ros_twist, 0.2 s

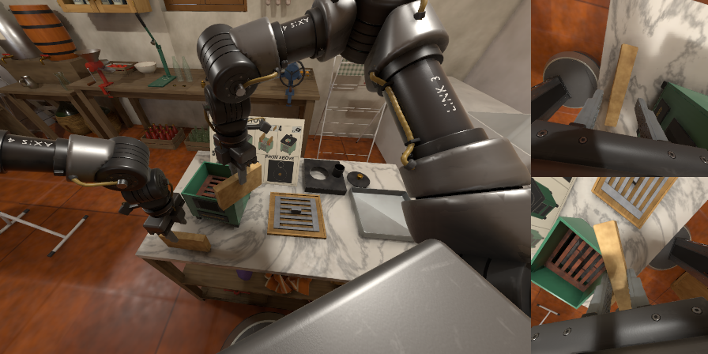R 474 -94 279, 0 0 -100, -93 -36 0, 24. L 476 119 122, 0 0 -100, 87 -49 0, 50. Base. Head -23 46. Camera 126 -31 635, 64 -27 -72, -38 -92 0

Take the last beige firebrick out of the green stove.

right_twist: {linear: {x: -0.090, y: 0.005, z: -0.020}, angular: {x: 0.00, y: -0.01, z: -0.69}}
right_gripper: {position: 0.000}
left_twist: {linear: {x: 0.025, y: -0.031, z: 0.205}, angular: {x: -0.01, y: 0.00, z: -0.02}}
left_gripper: {position: 0.040}
cmd_vel: {linear: {x: 0.000, y: 0.000}, angular: {z: 0.00}}
head: {pan: 0.00, tilt: 0.00}
